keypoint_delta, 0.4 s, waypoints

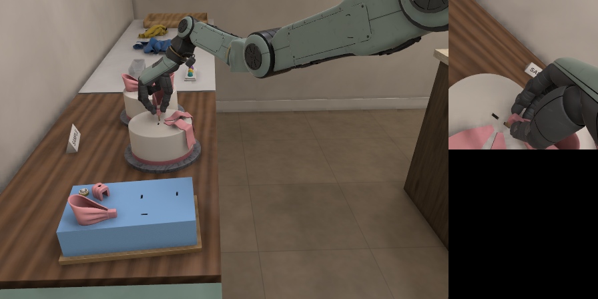R -214 506 1110, 0 100 4, -100 0 -10, 9, tips 20 40 149, 31 68 150, 8 69 150, -13 51 67. Base. Camera 1523, 0 51 86, 100 1 0

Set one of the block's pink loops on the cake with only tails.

R500503500491500500509500501t500509498i498495498m500495498r500499501 B500500500
